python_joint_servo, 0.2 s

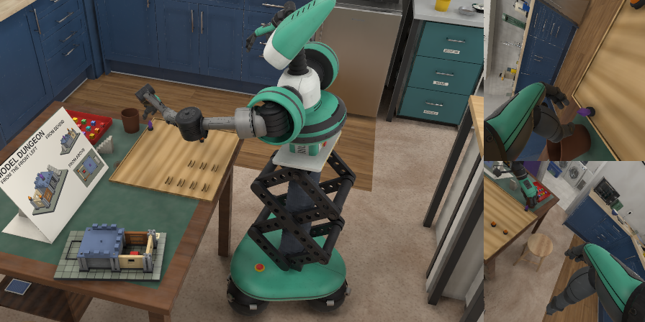R joints 15 55 43 139 82 -114 18, 336 -341 316, 1 0 -100, 98 20 1, 96, tips 15 -12 123, 21 106 124, 4 106 125, -13 107 122, -28 104 102. L joints 83 18 -79 50 101 -48 -79, 698 34 85, 44 0 -90, 0 100 0, 36, tips 15 -22 124, 24 -72 125, 6 -72 125, -10 -40 66, -22 -39 60. Torso joints 219. Base. Camera -383 1482 1255, 31 -72 -62, -90 -42 4
right.servo_j([0.266, 0.960, 0.756, 2.432, 1.423, -1.981, 0.315])
right.gripper.move(0.096)
right.move_thumb(0.015, -0.012, 0.123)
right.move_index(0.021, 0.106, 0.124)
right.move_middle(0.004, 0.106, 0.125)
right.move_ring(-0.013, 0.107, 0.122)
right.move_little(-0.028, 0.104, 0.102)
left.servo_j([1.453, 0.310, -1.376, 0.871, 1.761, -0.837, -1.371])
left.gripper.move(0.036)
left.move_thumb(0.015, -0.022, 0.124)
left.move_index(0.024, -0.072, 0.125)
left.move_middle(0.006, -0.072, 0.125)
left.move_ring(-0.010, -0.040, 0.066)
left.move_little(-0.022, -0.039, 0.060)
torso.move(0.219)
base.move(0.000, 0.000, 0.000)

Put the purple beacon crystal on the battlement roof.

left.servo_j([1.446, 0.296, -1.361, 0.839, 1.780, -0.857, -1.426])
left.move_index(0.024, -0.073, 0.125)
left.move_ring(-0.010, -0.040, 0.067)
